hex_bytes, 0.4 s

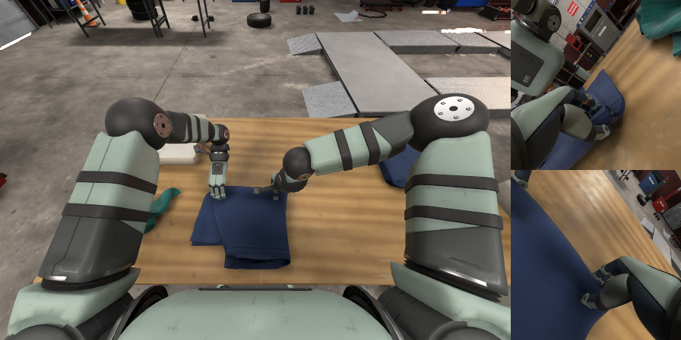R 67 553 284, -6 97 -22, -1 22 98, 20, tips 13 20 105, 18 52 106, 4 52 105, -10 53 102. L -132 553 287, 0 97 -25, 0 25 97, 21, tips 12 -19 105, 18 -52 106, 3 -52 106, -11 -51 102. Base. Head 0 55. Camera 1371, 0 82 57, 100 0 0

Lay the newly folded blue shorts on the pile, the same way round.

8027D380487C803807FFF8008087FC8037B58048007B18067FF7B08057FA7C580787B80180CFFF7FF7B28078018578077FF85F7FB7FF859803800800800800800
